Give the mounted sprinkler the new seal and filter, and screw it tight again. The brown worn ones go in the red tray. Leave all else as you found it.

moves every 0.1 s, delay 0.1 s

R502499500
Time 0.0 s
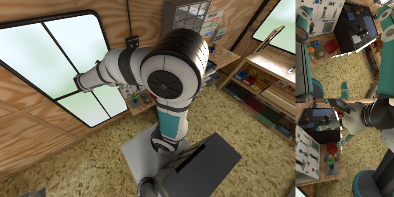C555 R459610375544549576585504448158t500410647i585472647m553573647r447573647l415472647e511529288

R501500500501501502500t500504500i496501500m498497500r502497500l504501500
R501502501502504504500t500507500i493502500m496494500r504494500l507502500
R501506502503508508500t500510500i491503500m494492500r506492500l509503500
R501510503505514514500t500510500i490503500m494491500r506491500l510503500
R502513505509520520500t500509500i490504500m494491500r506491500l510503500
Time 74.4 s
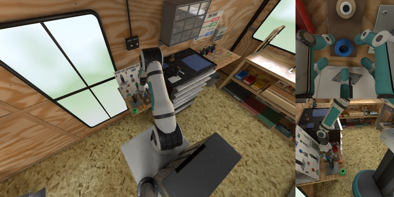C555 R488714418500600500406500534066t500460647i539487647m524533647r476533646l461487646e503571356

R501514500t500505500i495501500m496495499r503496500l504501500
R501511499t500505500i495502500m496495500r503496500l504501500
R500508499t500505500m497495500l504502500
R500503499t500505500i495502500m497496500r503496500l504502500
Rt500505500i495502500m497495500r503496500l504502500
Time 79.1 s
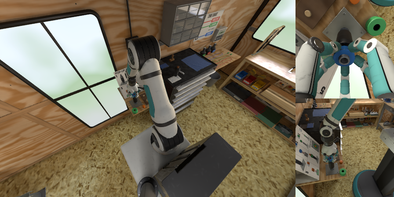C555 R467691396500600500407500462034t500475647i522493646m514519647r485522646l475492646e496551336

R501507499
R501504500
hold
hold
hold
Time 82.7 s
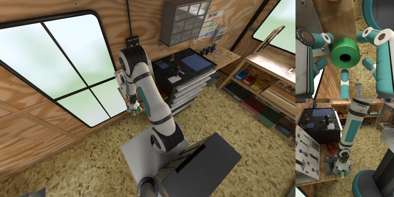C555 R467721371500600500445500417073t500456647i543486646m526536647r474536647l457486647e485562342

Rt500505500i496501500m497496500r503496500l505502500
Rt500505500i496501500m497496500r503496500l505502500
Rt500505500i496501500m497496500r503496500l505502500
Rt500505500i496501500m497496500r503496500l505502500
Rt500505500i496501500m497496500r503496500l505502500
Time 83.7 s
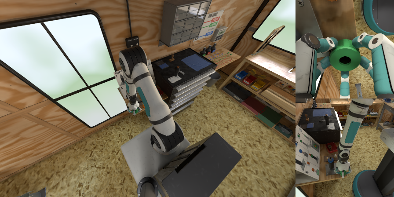C555 R467722371500600500445500417053t500466647i533489647m521529647r480528647l467490647e484563343

R501472500500493500500t500525488i471510484m480473483r520473482l533511482
R501461500500488500500t500527486i467511480m479470479r521470479l535511479
R501452503500482500500
R501448505500477500500i468511481m479471480l534509480
R501447510499474500500t500525487
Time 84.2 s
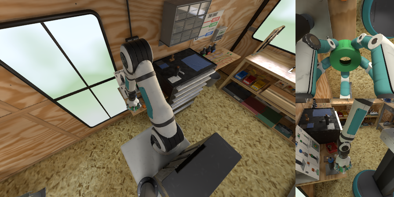C555 R467705371500600500460500408048t500469646i531490646m519527646r482526646l470491646e490551333

R501450516499474500500
R501462524500477500500
R502474531500480500500
R502484537499482500500
R501491539500483500500
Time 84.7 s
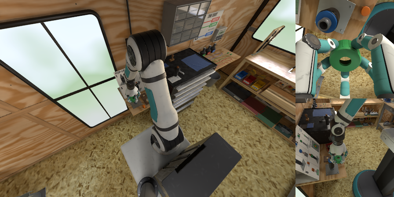C555 R467682382500600500505500400048t500469646i531490646m519527646r482526646l470491646e499542325

R501499531500487500500
R502504519500493500500
R501503508501497500500
hold
R501499499
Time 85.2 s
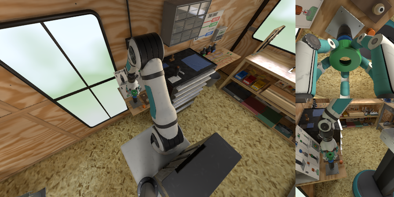C555 R467682396500600499525499403048t500469646i531490646m519527646r482526646l470491646e498547331

hold
R501500500
R501504500
R500508500
R500512500
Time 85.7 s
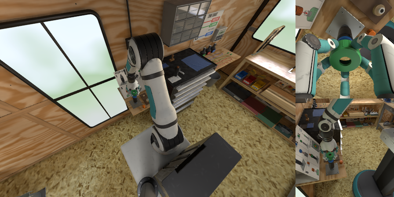C555 R467682396500600500525500403048t500469646i531490646m519527646r482526646l470491646e498547332

R501513499
R501510499i469512481l534509480
R501508499
R501506500
R501505500
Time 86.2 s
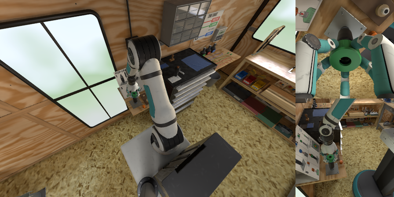C555 R467689396500600500525500403048t500469646i531490646m519527646r482526646l470491646e496550335

R501507499
R501509499
R501507500
R501503500
R501501500500503500500
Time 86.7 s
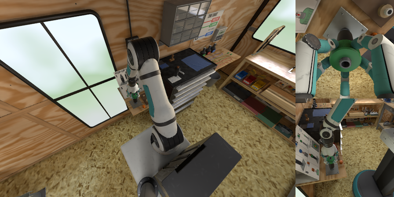C555 R467693396500600500525500403048t500469646i531490645m519527646r482526646l470491646e495552337

R501501500500508500500
R501501500500519500500
R501501500500530500500
R501501500500540500500
R501501500501548500500
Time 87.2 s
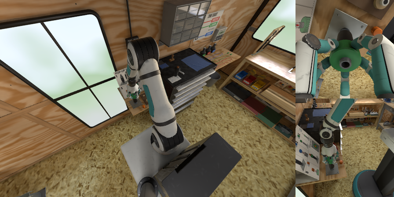C555 R467693396500600500498500400048t500469646i531490645m519527646r482526646l470491646e495552338

R502501500501551500500i469512481r520470479l534508481
R502501500500551500500
R501501500500552500500
R501501500500552500500
R502501500500552500500
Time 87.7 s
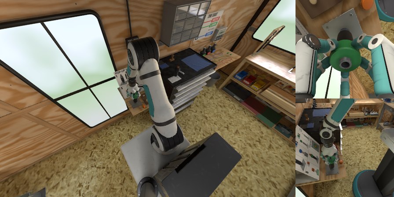C555 R467693396500600500418500443048t500469646i531490645m519527646r482526646l470491646e495552338

R502501500501552500500
R501501499501551500500
R501501499500551500500
R501501500500552500500
R501501500500552500500
